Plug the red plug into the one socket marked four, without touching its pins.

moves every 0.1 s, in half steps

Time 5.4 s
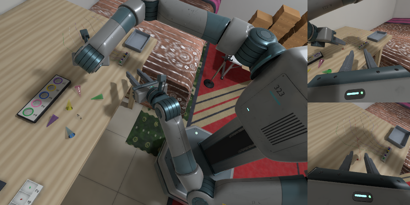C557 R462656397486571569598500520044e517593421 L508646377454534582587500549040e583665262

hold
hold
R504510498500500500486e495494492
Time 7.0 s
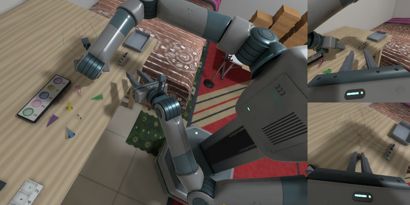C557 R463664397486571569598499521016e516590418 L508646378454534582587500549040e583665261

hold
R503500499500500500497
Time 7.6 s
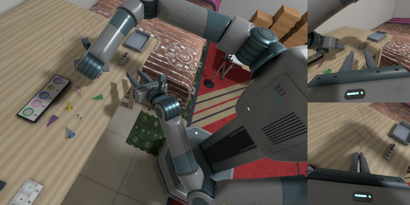C557 R463664397486571569598499521008e516590418 L508646378454534582587500549040e583665261

hold
R504494498
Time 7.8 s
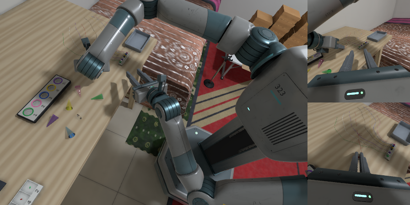C557 R463664397486571569598499521007e516590418 L508646378454534582587500549040e583665261

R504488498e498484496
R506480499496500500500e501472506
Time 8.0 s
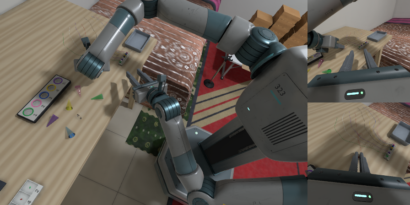C557 R463663397486571569598499521007e516589418 L508646378454534582587500549040e583665261

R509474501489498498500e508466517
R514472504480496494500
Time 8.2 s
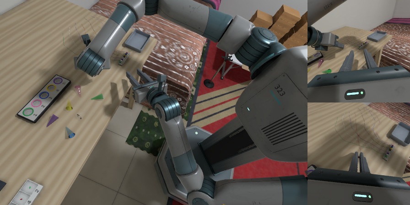C557 R463662397486572567598499521007e516586419 L508646377454534582587500549040e583665261

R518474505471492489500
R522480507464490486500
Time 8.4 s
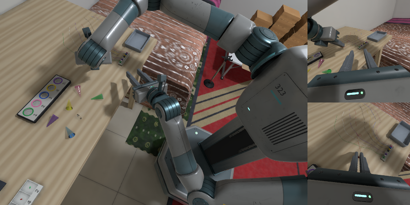C557 R465659397487579560597498524008e518584424 L508646378454534582587500549040e583664261

R525482506459490483500
R526484507456490484500 L498502503
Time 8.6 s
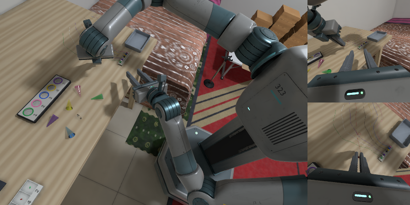C557 R466658398488584552596497526008e522583430 L508646378454534582587500549040e583664261

R526484507454490483500 L490506508502500501495
R526486507454488483500 L478510519
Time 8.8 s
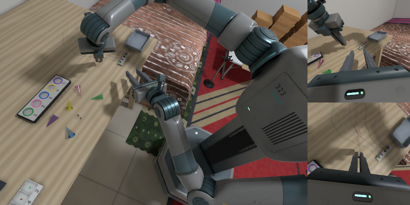C557 R468656399492592537595496530007e527582437 L507647378454534582587500549035e583664262

R526486507454488483500 L466514528500500500492
R525486509456488484500 L455518538
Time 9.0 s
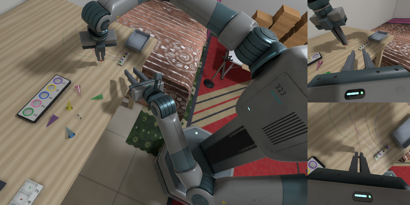C557 R470655399496597525594495535007e531582442 L504648381454534582587500549030e582663263

R525486509456490484500 L446522544500500500495e460460537
R527484510454490483500 L440526550e453448534
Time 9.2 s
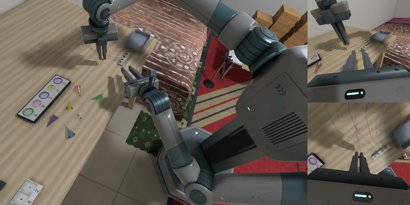C557 R472654400499599516593495537007e536582447 L500649384454534582587500549025e580661266

R527484510454490483500 L437526550500500500495e442432525
R527484510454488483500 L437526550e436418523
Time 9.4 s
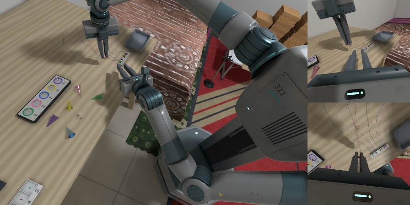C557 R474652401505600499591496541007e540583451 L493652390455534582588500548020e575656269

R524486510457488485500 L441524545e433410519
R517490506469492490500 L459516531e441416508
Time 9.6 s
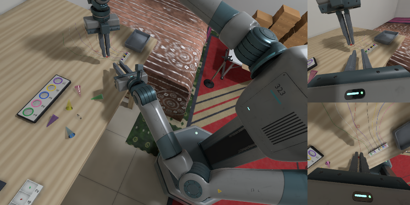C557 R476652402509599490590497544007e543584454 L490654393455534582588500548020e570650270

L477508514e450426492
Le459436483
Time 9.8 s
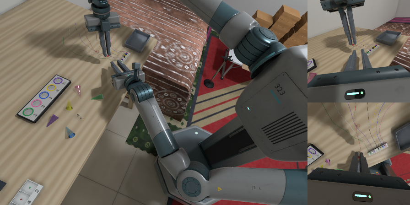C557 R477651402511598483589498546007e544584455 L487655395454534582587500549020e566644269

Le464440482
R506500499498500499500 L499502502500500500495e466440490
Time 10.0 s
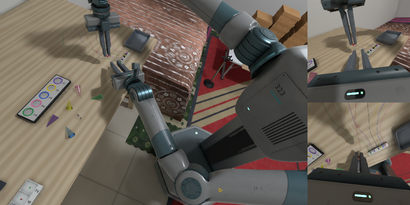C557 R477651402511598482589498546007e545584455 L486655395454534582587500549020e563640267

R511500502487496494500 L486508515e470440514
R516500505479494492500 L476512523e476446534
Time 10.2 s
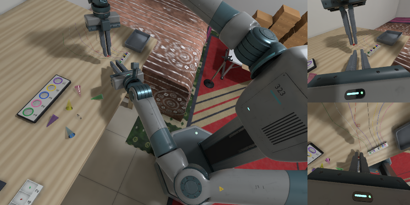C557 R477651402513597479588498547007e545584456 L485656396454534582587500549015e561636267

R517504503477494492500 L473512523e482456543
R513508501483496494500 L481508519e488464535
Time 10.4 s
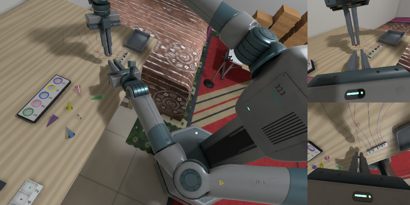C557 R479651403515595473587500548007e546585457 L482657398454534582587500549015e560632270

R509510496
R508510495 L499502502
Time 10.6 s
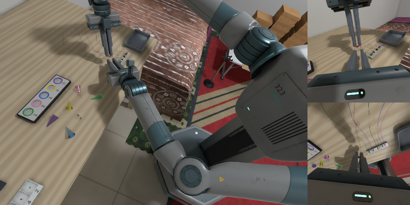C557 R479652403516594471587500549007e547585457 L481657399454534582587500549015e559631272

hold
hold
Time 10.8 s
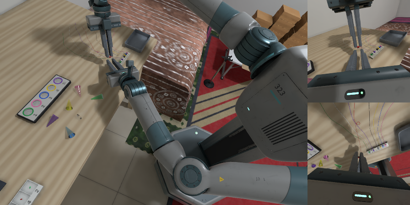C557 R479653402517594470587500549007e547585457 L481657399454534582587500549015e559630272

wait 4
L507498500
hold
hold
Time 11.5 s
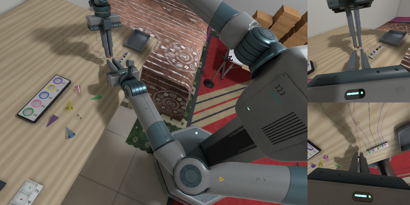C557 R479653402517594470587500549007e547586457 L481657399454534582587500549015e559630272

L508500498
hold
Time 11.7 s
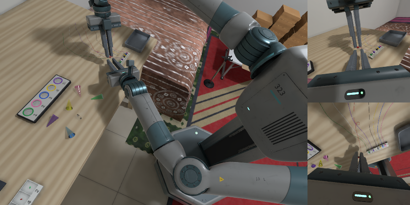C557 R479653403517594470587500549007e547586457 L481657399454534582587500549015e559630272

hold
R504504498
